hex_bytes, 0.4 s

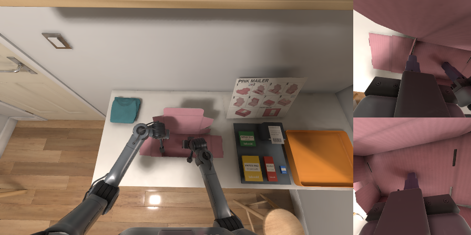R 59 915 164, -25 95 17, 97 26 -1, 0. L -88 843 203, 0 99 11, 100 1 -3, 0. Base. Head 0 69. Camera 932, 0 93 36, 100 0 0

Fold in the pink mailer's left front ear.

800800800800800800FFF7297EE773800800800FF8800800800800800
